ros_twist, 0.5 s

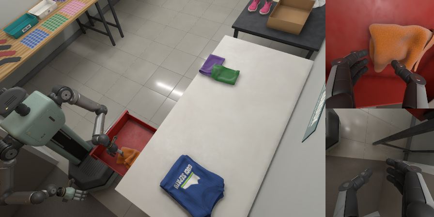R 447 -225 752, 40 28 -87, 86 20 46, 32, tips 0 -25 145, 23 23 147, 0 24 147, -23 23 146. L 465 150 721, 21 -1 -98, 95 23 20, 54, tips 0 37 145, 23 -35 146, 0 -35 146, -23 -36 146. Base. Camera 1259 -23 2266, -39 38 -84, 83 54 -14

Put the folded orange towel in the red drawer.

right_twist: {linear: {x: 0.000, y: 0.000, z: 0.000}, angular: {x: 0.00, y: 0.00, z: 0.00}}
right_gripper: {position: 0.031}
right_thumb: {thumb_x: 0.000, thumb_y: 0.000, thumb_z: 0.000}
right_index: {index_x: 0.000, index_y: 0.000, index_z: 0.000}
right_middle: {middle_x: 0.000, middle_y: 0.000, middle_z: 0.000}
right_ring: {ring_x: 0.000, ring_y: 0.000, ring_z: 0.000}
left_twist: {linear: {x: 0.003, y: -0.002, z: -0.061}, angular: {x: 0.02, y: 0.00, z: 0.05}}
left_gripper: {position: 0.055}
left_thumb: {thumb_x: 0.000, thumb_y: 0.000, thumb_z: 0.000}
left_index: {index_x: 0.000, index_y: 0.000, index_z: 0.000}
left_middle: {middle_x: 0.000, middle_y: 0.000, middle_z: 0.000}
left_ring: {ring_x: 0.000, ring_y: 0.000, ring_z: 0.000}
cmd_vel: {linear: {x: 0.000, y: 0.000}, angular: {z: 0.000}}
